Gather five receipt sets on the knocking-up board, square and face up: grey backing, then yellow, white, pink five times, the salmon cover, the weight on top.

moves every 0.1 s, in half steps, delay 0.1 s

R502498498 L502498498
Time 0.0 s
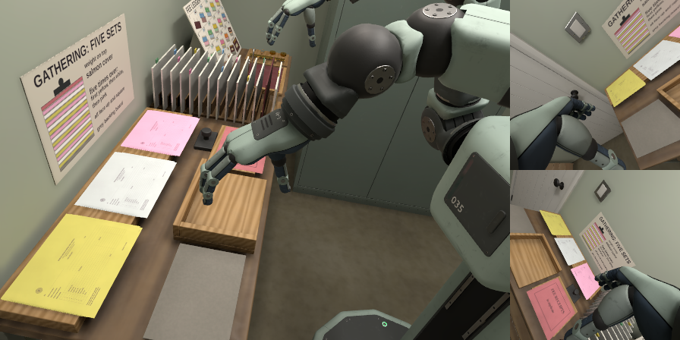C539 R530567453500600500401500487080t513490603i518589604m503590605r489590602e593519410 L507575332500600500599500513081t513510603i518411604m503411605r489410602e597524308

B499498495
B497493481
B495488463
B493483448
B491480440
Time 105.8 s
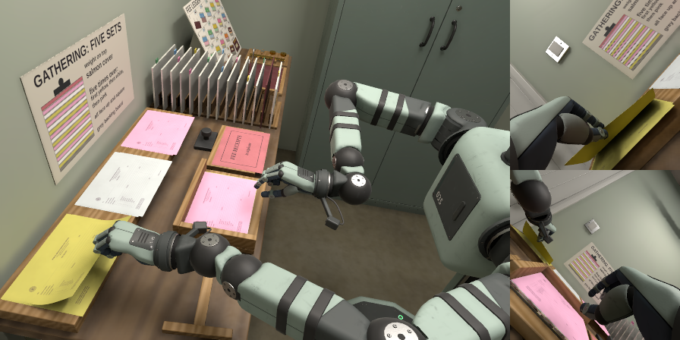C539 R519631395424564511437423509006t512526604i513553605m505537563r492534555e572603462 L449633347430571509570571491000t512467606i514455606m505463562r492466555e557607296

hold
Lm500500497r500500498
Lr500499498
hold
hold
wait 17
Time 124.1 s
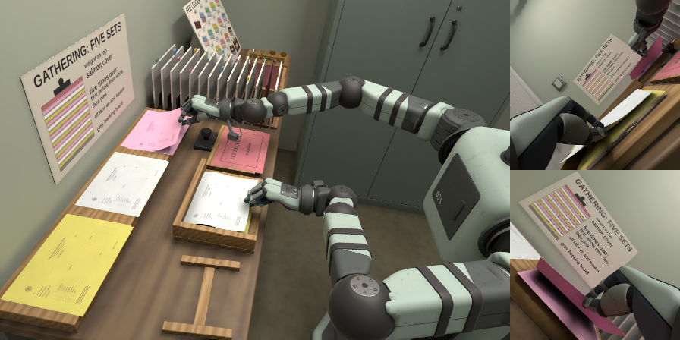C539 R465633462430571509430429509000t513534605i514543605m505537558r492535551e584607480 L514641393432573510573568494000t512467605i514454606m505464560r492466554e552613313

R518452495501500510500 L517496493496502494500i499493500
R529434492501500512500 L520492495t500503500
R537422487503500514500 L518488495t500502500
R542420477503500514500 L507472486502500506500t500504500i500495500
R547426465503500514500e519486517 L492458473501500512500t500506500i500494500
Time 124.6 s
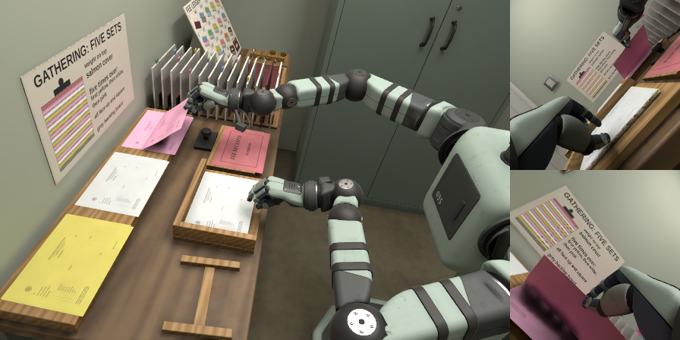C539 R470619460424564510436423508000t513534605i514543605m505537558r492535551e588603485 L517640392439578508578562489007t513475604i513447605m505463563r492466555e554622310

R548434449501502512500 L471452458503500514500
R549446435501502510500 L454456444503500514500
R548454423501500510500 L439466435503500512500
R546466417501500508500 L431474431501500510500t500501500i500499500
R542476415 L427480432501500508500
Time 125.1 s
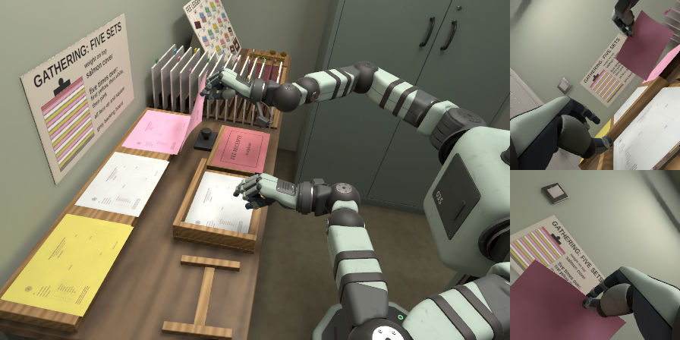C539 R483603446418556511445417507000t513534605i514543605m505537558r492535551e591598488 L507629380430570510570571491015t513480604i513441605m505463563r492466555e557612297

R539482413502500504500e470498472 L425486434501502508500
R537488410 L422492436
R535492408 L420496436
R533496406500502500500 L418504438e511508481
R531500408 L418506442500500498500e507510490
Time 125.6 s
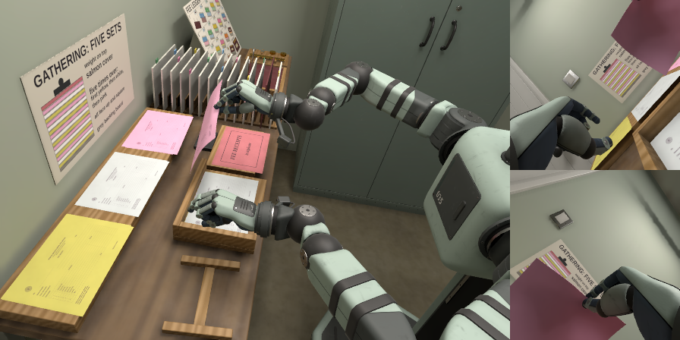C539 R492598422416553512448415507000t513534605i514543605m505537558r492535551e584597480 L486626363426567511566574491016t513481604i513440605m505463563r492466555e563603286

R528504418 L418512446498500494500e498508502
R523508432 L417514452499500492500
R517512453 L425518460499500492500
R512514473 L436518469499500490500
R507510488 L451516478497500488500
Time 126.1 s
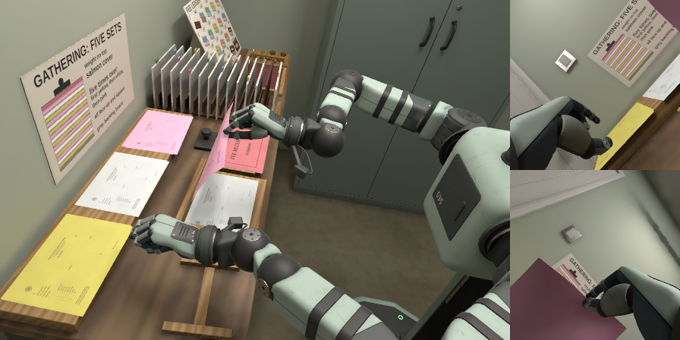C539 R499600402416553513447415507000t513534605i514543605m505537558r492535551e575597467 L463630348430571510570571490016t513481604i513440605m505463563r492466555e562605286

L467510488497500488500
R504498502 L484504497499500492500
L498500500
hold
hold
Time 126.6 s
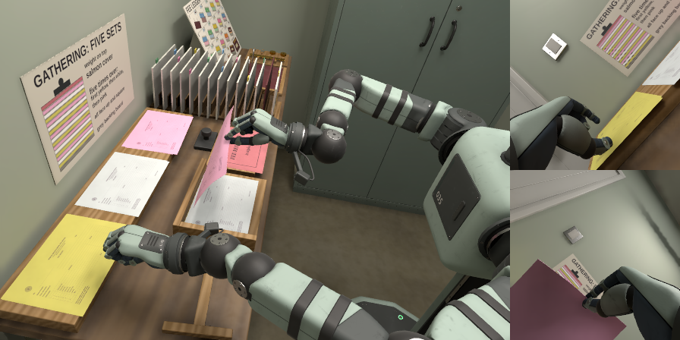C539 R499602400416553513448415507000t513534605i514543605m505537558r492535551e574597465 L455633345437577509576564489016t513481604i513440605m505463563r492466555e559604291

hold
hold
R502500502 L502498504
R502500504 L502498506
R502500504
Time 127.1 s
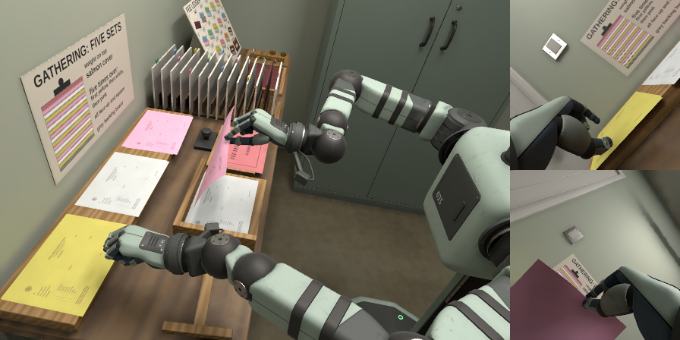C539 R499602400416553513447415507000t513534605i514543605m505537558r492535551e574597466 L455633345436577509576564489016t513481604i513440605m505463563r492466555e559604291

hold
hold
L502496500
hold
L500498502
R504508502 L482518505499500492500
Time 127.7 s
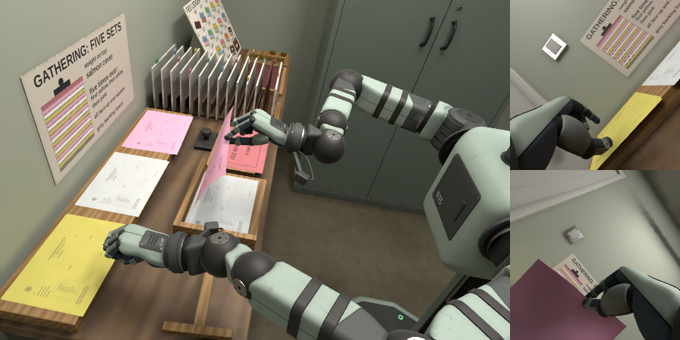C539 R499602400416553513447415507000t513534605i514543605m505537558r492535551e574597466 L455633345436577509576564489016t513481604i513440605m505463563r492466555e559604291

R504524502 L461542507497500480500
R502548494 L465548509496500478500
R507568484 L483542507495500480500
R530572478498500498500 L490524501499500488500
R552568478498500494500 L486504501500500496500
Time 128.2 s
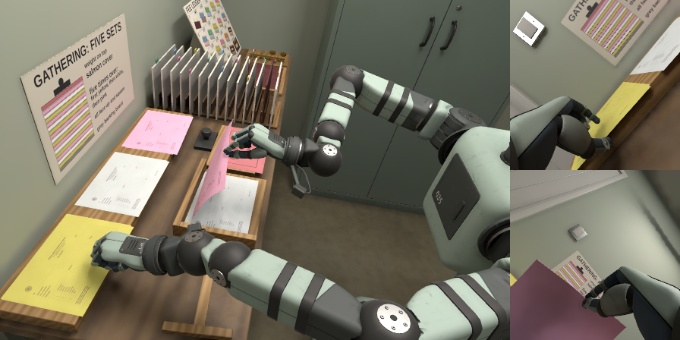C539 R500612399416553513448415507000t513534605i514543605m505537558r492535551e573593463 L448643346449586507585552488016t513481604i513440605m505463563r492466555e554605302

R557572484499500490500 L490496503
R549576492499500490500 L498492504
R536574495499500490500 L502490502
R527570494499500490500 L504486500e498504502
R516556497499500490500 L504484500
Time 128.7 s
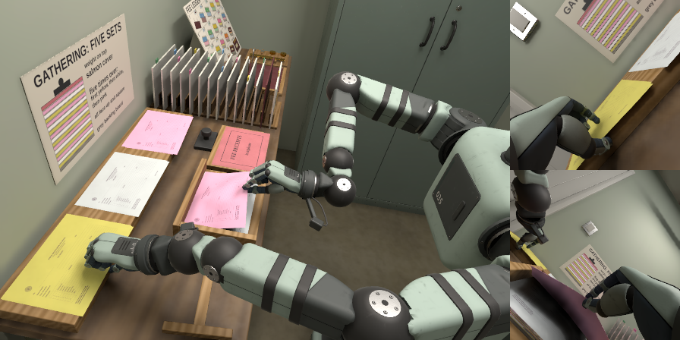C539 R512632395420559512441420508000t513534605i514543605m505537558r492535551e571596458 L446643347450587507586550488016t513481604i513440605m505463563r492466555e553604306

R508540501499500490500 L504484498t500499500
R502516502497500488500t500504499i500497499r500500501 L504484500501500508500i500501500
R496496504497500482500t500503499i500499500m500500503r500499503 L508488501503500518500t500495499i500503499m500500499r500500499
R494490504498500478500t500497500i499505500m500500504r500499504 L512494499503500520500t500499500i500499500r500500501
R496492504496500476500t501493500i499509500m500500504 L510496499503500520500t500497500i500502500
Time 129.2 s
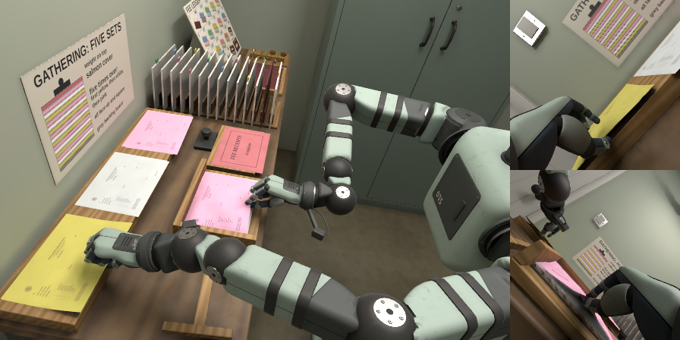C539 R514641394428569510432428510000t512534605i514544606m505537558r492535552e571606460 L446640346445583508582555488014t513479604i513441605m505463563r492466555e554605303

R506496502497500482500t501491499i499510499r500500502 L508498501503500518500t500497501i500502501r500500501
R516496503499500492500t501494500i499507500 L508500501503500516500i500504500m500500501
R526480498502500506500i500502500 L508498501503500514500t500496500i500506500
R534462497503500518500 L508500501501500512500t500495500
R528454496504500526500t500501500 L510502499501500508500t500494499i500504500
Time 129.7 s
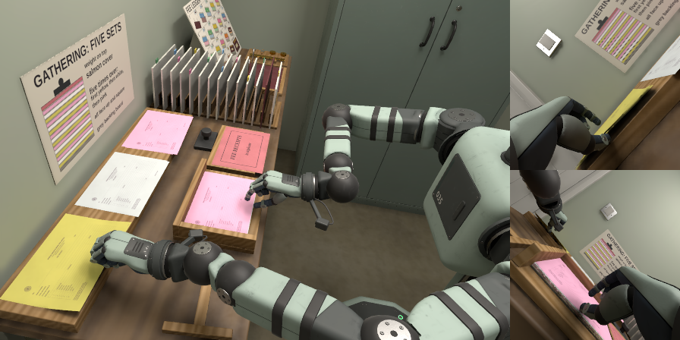C539 R516640394437577509424436511007t513525605i513553605m505537562r492534555e575620464 L447639346433573510572568490008t513475605i513445605m505464562r492466556e556609298

R512458499504500526500 L510504499t500495500i500504500
R504470500503500518500 Lt500495500i500504500
R502488502 L502496502i501504500
L502488502t500495500i501505500
L500478504t500495500
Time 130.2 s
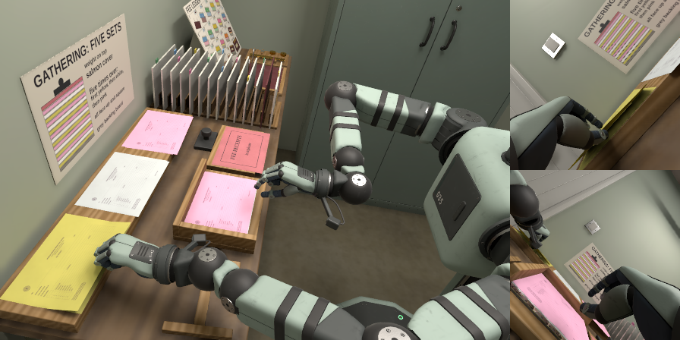C539 R519630394424564511436423509006t513526605i513552605m505537562r492534555e572604462 L449640346430571510570571490000t513468605i513451605m505463563r492466556e557610297

L498470502t500495500i500505500
L496466502t500494499i501505499
L498474502t500494499i501507498
Li501505499
Lt500493498i501508498m500500499r500500498
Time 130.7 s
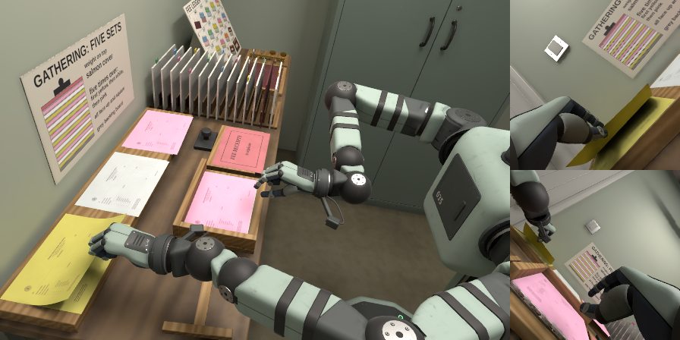C539 R519630394424565511436424509006t513526605i513552605m505537562r492534555e572604462 L447633346430571510570571490000t513465606i514454606m505463563r492466556e556607297

Lm500500497
Lt500490497i501510497r500500497
Lm500500497
Lm500500497r500500498
Lr500499498
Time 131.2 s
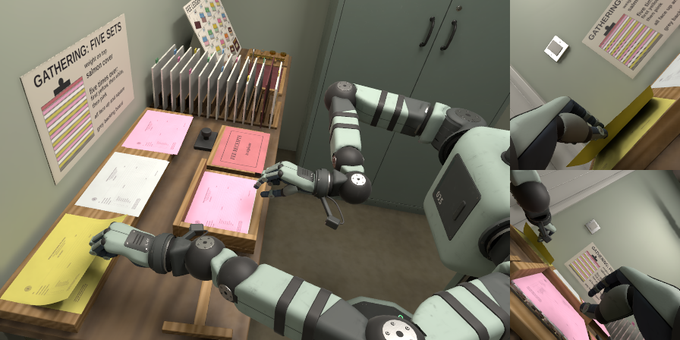C539 R519630394424565511436424509006t513526605i513552605m505537562r492534555e572604462 L447633346430571510570571490000t512466606i514455606m505463560r492466553e556606297

R502498502t500498500i500502500 L504494500
R495488520t500495500i500505500 L510476499504496504500
R487476541500500502500t500493500i500507500 L518454499510494507500e507498484
R475474560i499505500e530488554 L528434502513492509500e509494481
R464478576500498500500e539488565 L534424503515490511500e510488479
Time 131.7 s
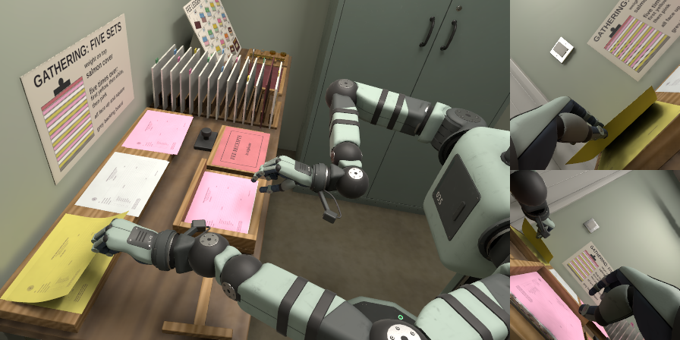C539 R517628400424564511436423509013t513521605i513558605m505537562r492534555e576603469 L450627346428568511568573496000t512466606i514455606m505463557r492465551e558605293

R456484585500498498500e545494568 L543420509515490513500e511484481
R451490587498500496500 L553426520513492513500e511484483
R447492588498500496500e544512551 L560432530509492511500e505484490
R445496588498498496500e541510543 L565442543505494508500e500490498
R446498586500498496500e536510533 L568454555503496508500
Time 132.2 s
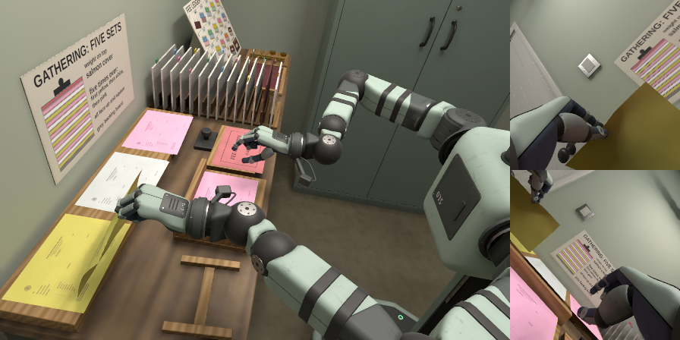C539 R505625420426566510434425509016t513519605i513559605m505537562r492534555e586603483 L461609350420559513560579509000t512466606i514455606m505463557r492465551e560602289

R444500584500500494500 L568466563504496506500
R442506582498500494500 L565474567502498506500
R440510582498500494500 L563480571502498504500
R438512580499502492500 L561486575
R436516576499502492500 L561490577500500502500
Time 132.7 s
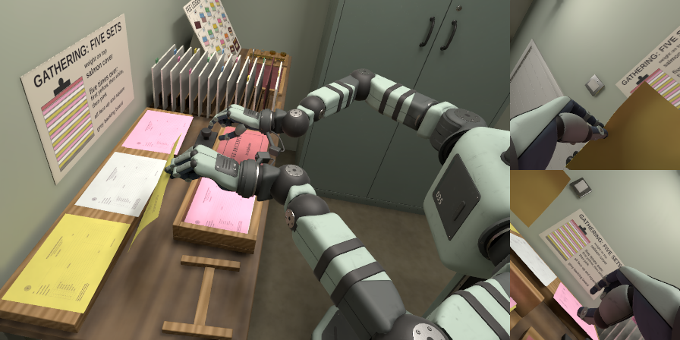C539 R488626443429570509430429509016t513519605i513559605m505537562r492534555e592604489 L478600367416554512555583513000t512466606i514455606m505463557r492465551e558599295

R441518562499500492500 L558496579500500502500
R448520552499500492500e477508482 L556498578
R459516537498502494500e478514478 L553504576
R472514524498502494500e479506480 L549510572
R485506511e487504489 L542526559500498500500
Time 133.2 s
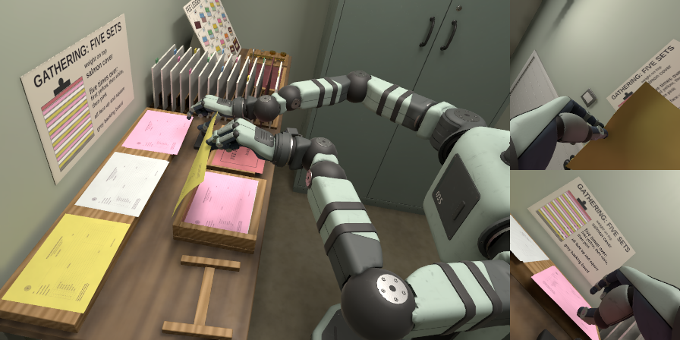C539 R473632460435576509425434511016t513519605i513559605m505537562r492534555e588605485 L493599389416553512554583513000t512466606i514455606m505463557r492465551e552599311

Re492500495 L533540543
L521558516
L515572489
L530574476500502498500
L550570476500502494500
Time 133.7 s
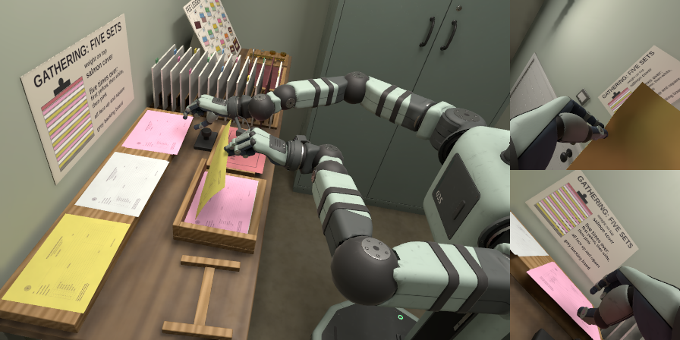C539 R471633462436577509424436511016t513519605i513559605m505537562r492534555e587605484 L500612398416553511554583514000t512466606i514455606m505463557r492465551e551597320

L553572482499500490500
L547576487499502490500
L535574493497504490500
L525568494493506489500
L514554495491506491500
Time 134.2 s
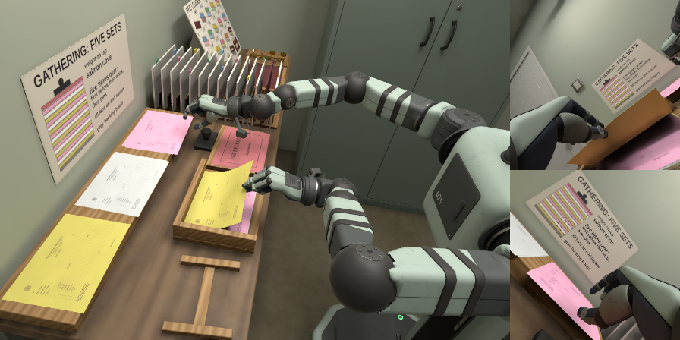C539 R471633462436576509424436511016t513519605i513559605m505537562r492534555e587605484 L512632394420559512560579511000t512466606i514455606m505463557r492465551e551601320

L508538499491506491500
L500516500485510487500t500493498i501506498m500500501r500500501
L494496502481512483500t500495498i501505498m500500503r500501503
L496490500484510479500t500501498i500500499m500500505r500501504
L498492498488508477500t500504498i499494499
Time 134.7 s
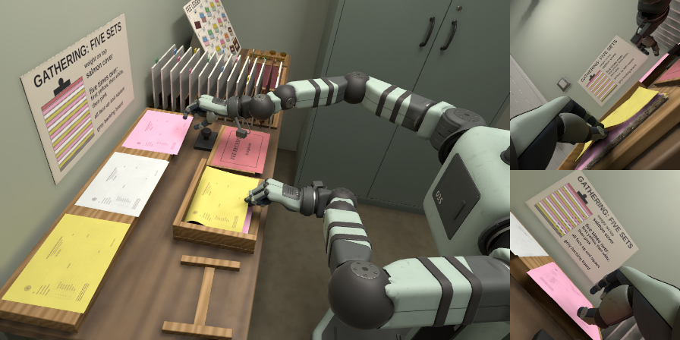C539 R471633462436577509424436511016t513519605i513559605m505537562r492534555e587605484 L514641394428569510569572497000t512467606i514455606m505463559r492465552e551608315

L506496496493506483500t500507498i498487500
L514496495497502492500i499489498
L518492495t500504500i499495500
L518490495t500502500
L508472499501502510500t500504501i500497501
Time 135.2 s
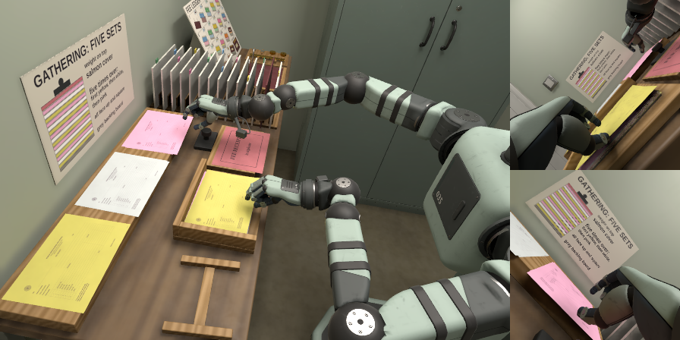C539 R471633462436577509424436511016t513519605i513559605m505537562r492534555e587605484 L516640393439579508578562489007t512474604i513446605m505463563r492466555e554623311

L494454500505506520500t500506500i500495500
L466446503504506524500t500506500i500495500
L439450510504506522500
L419464514503506518500
L409476515503504514500
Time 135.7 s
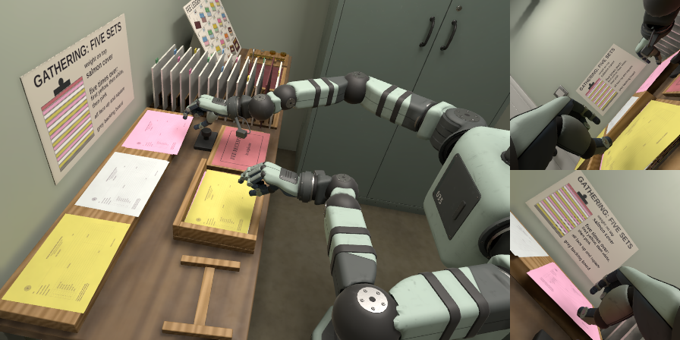C539 R471633462436576509424436511016t513519605i513559605m505537562r492534555e587605484 L507628395426566513565575488016t512481604i513441605m505463563r492466555e552603311

L403486515501502508500
L400496517e496492534
L399508517500500498500e495516536
L403516515498498494500e495528544
L413520514499498488500
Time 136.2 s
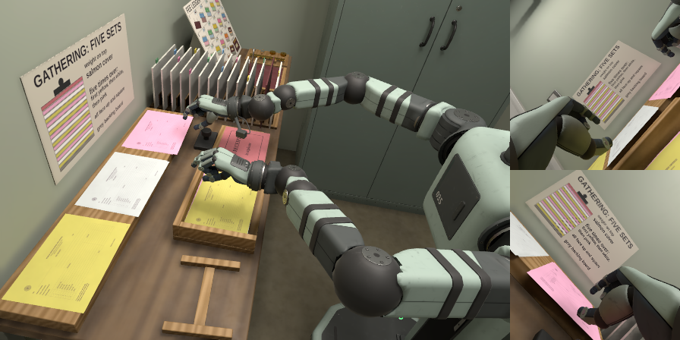C539 R471633462436576509424436511016t513519605i513559605m505537562r492534555e587605484 L482627399424563514562578488016t512481604i513441605m505463563r492466555e551599318

L423522512497496484500
L443520510497494480500
L464516505498494476500
L482512501497496484500
hold
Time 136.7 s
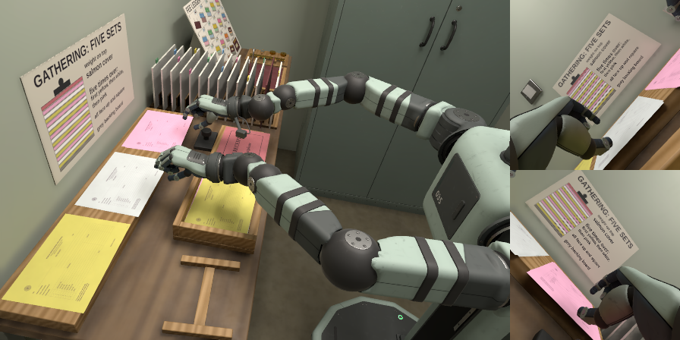C539 R471633462436577509424436511016t513519605i513559605m505537562r492534555e587605484 L463632402434574510574567489016t512481604i513441605m505463563r492466555e550605331

L502500498500500498500
hold
L504498498
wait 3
R502498496 L502498496
R502498494 L502498494
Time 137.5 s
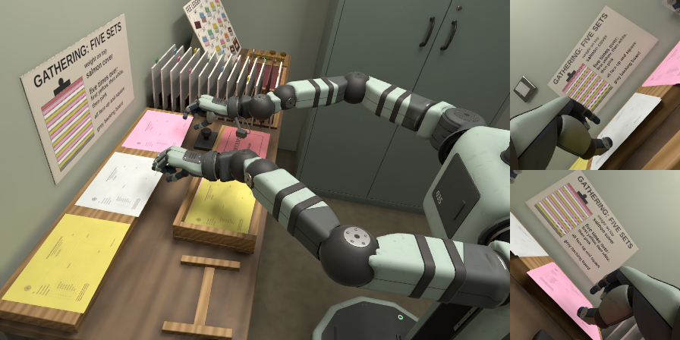C539 R471633462436576509424436511016t513519605i513559605m505537562r492534555e587605484 L463633402436577509576564489016t512481604i513441605m505463563r492466555e550605332

L502498494
R502496496
hold
hold
R480524499499494488500 L478522502499500490500
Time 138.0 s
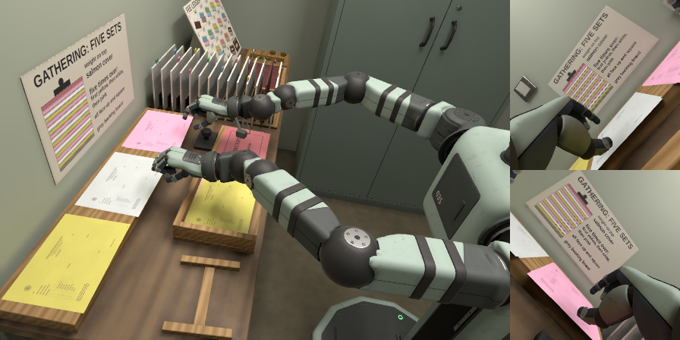C539 R471632461436576509424436511016t513519605i513559605m505537562r492534555e587605484 L463633401436577509576564489016t512481604i513441605m505463563r492466555e550605332

R462548499498490478500 L458546505497500480500
R468554500498494476500 L466554505496500476500
R484542501497498480500 L484542501497500480500
R490518499 L490520499499500490500
R488502499500500498500 L490502499
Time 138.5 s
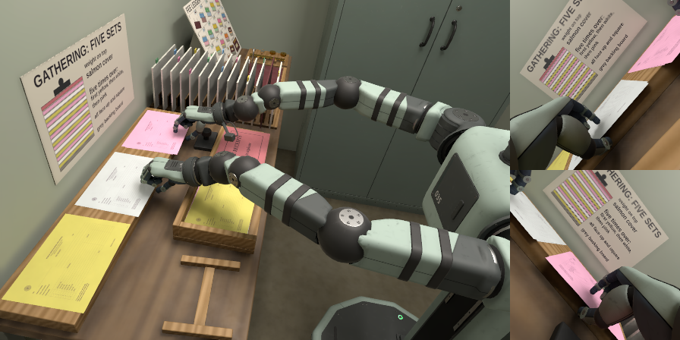C539 R464644462450586504414450508016t513519605i513559605m505537562r492534555e580606476 L455644403450586507585550488016t512481604i513441605m505463563r492466555e552607345

R492496497 L494496498
R498494500 L500494496
R502488498 L504488496
R504484496 L504484496
R504482496 L504482496
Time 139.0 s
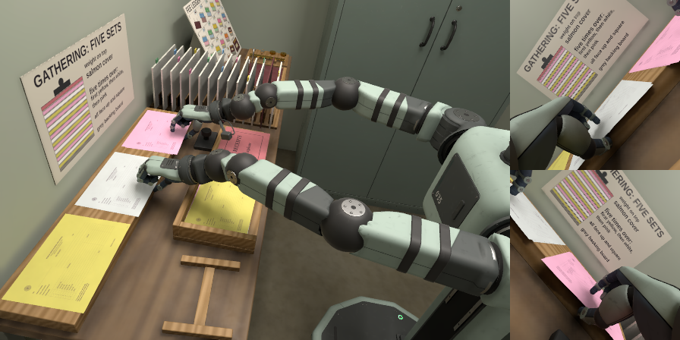C539 R463642462450586505414450508016t513519605i513559605m505537562r492534555e578605473 L453642403450586507586550488016t512481604i513441605m505463563r492466555e554607350

R504484498t500503500i500499500 L506482496t500498500i500502500
R506486498501500508500t500504500i500498500e505512508 L508486495501500510500i500503500
R508488497503500518500t500505499i501496499m500500498r500500498 L510490495503500518500t500496499i500505499m500500498r500500498e489520459
R510494499502500522500t500503500i500498500m500500501r500499500 L510496495505500520500t500498500i500503500m499500500r500500501e491520463
R508496497502500522500t500504500i500497500m500500501r500500501 L510498495505500520500t500497500i500504500r500500501e494516471
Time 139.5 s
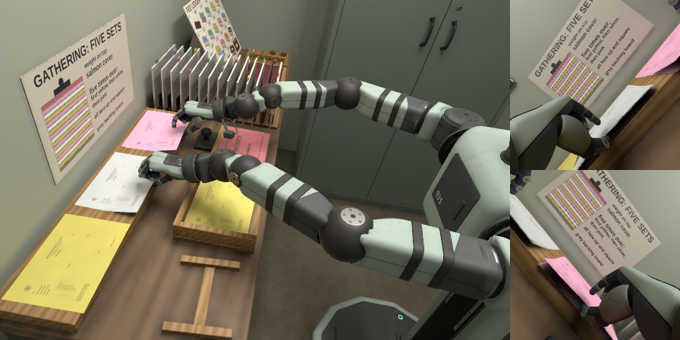C539 R463639462443582506419443508010t513523604i513556605m505537561r492534555e580606476 L454639403443582508581558488012t513478604i513444605m505463562r492466554e552607345

R508498499503500518500r500500501 L510498497503500518500i500504501m500500501r500500501
R506500498501500516500t500504500i500496500 L510500497503500516500t500497500i500505500
R506500496501500514500t500504500i500496500 L508500497503500514500t500497501i500505500
R508502497501500512500t499504500i500496500 L508502497501500510500t500497501i501505500
R508502497t499504500i500496500 L508502497502500506500t500496500i501506500
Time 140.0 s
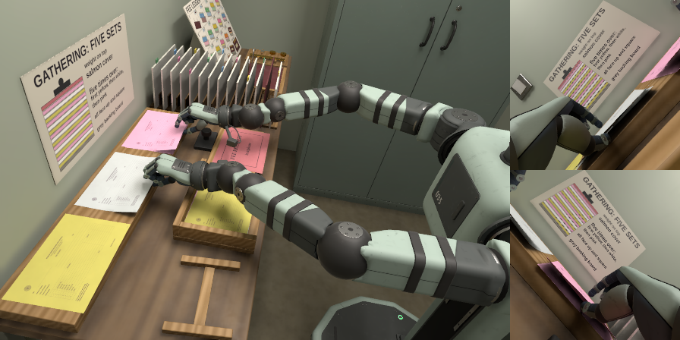C539 R465639461431572507428431507003t513528604i513552605m505537562r492534555e583611479 L456639403431572510571570490005t513475605i513450606m505463562r492466555e551610339

R508504499t500504500i501496500 L508502497t500494500i501506500
Rt500504500i500496500 Lt500494500i501507499
R502496496t500504500i500496500 L502496496t500495500i501507498
R500486496t500504500i500496500 L500488498t500494499
R500476498t500505500i501495500 L500478498t500493500
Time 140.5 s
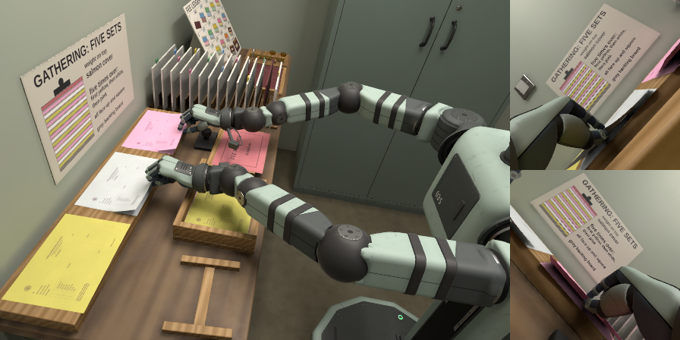C539 R465639461430571507429429507000t513534605i513547605m505537563r492534555e584612480 L456639403430571510570571490000t513469605i514457605m505463562r492466555e551610337

R498468498t500505500 L498468498
R496466500t500507499i501494498 L496466498t500495498
R496476498t500506499i500496499 L498476498t501492497i501508497m500500498r500500498
Rt500507498i501492498m500500499r500500499 Lm500500497
Rt501508497i502490497m500500497r500500498 L502498498r500500497
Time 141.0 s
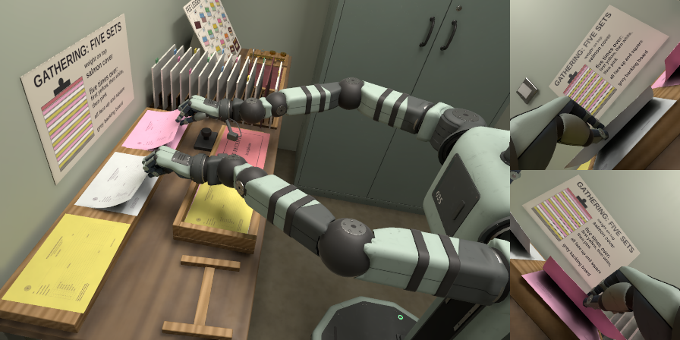C539 R464633462430571507429429507000t512536606i513547606m505537563r492534555e583608480 L455633403430571510570571490000t512469606i514457605m505463561r492466554e551607338

Rr500500497 Lm500500497
Rm500500497 Lr500500498
Rm500500497r500500498 Lr500499498
Rr500501498
hold
